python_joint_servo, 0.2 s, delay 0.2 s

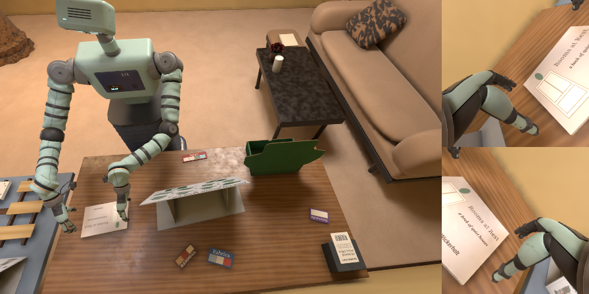R joints 44 31 -17 74 55 -76 29, 639 -248 833, 1 1 -100, 98 20 1, 79, tips 13 -7 104, 18 85 105, 3 86 106. L joints 62 6 -41 60 36 -83 73, 623 -20 832, 2 1 -100, -100 5 -2, 79, tips 13 7 104, 18 -85 105, 4 -85 105. Torso joints 242. Base. Camera 939 350 1769, -54 9 -84, 13 99 2
right.servo_j([0.776, 0.533, -0.293, 1.284, 0.960, -1.328, 0.509])
right.gripper.move(0.079)
right.move_thumb(0.013, -0.007, 0.104)
right.move_index(0.018, 0.085, 0.105)
right.move_middle(0.003, 0.086, 0.106)
left.servo_j([1.084, 0.108, -0.723, 1.046, 0.632, -1.440, 1.274])
left.gripper.move(0.079)
left.move_thumb(0.013, 0.007, 0.104)
left.move_index(0.018, -0.085, 0.105)
left.move_middle(0.004, -0.085, 0.105)
torso.move(0.242)
base.move(0.000, 0.000, 0.000)

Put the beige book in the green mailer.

right.servo_j([0.789, 0.524, -0.294, 1.253, 0.932, -1.308, 0.521])
right.gripper.move(0.080)
right.move_thumb(0.013, -0.007, 0.105)
left.servo_j([1.111, 0.081, -0.726, 0.983, 0.608, -1.418, 1.293])
left.move_thumb(0.013, 0.006, 0.104)
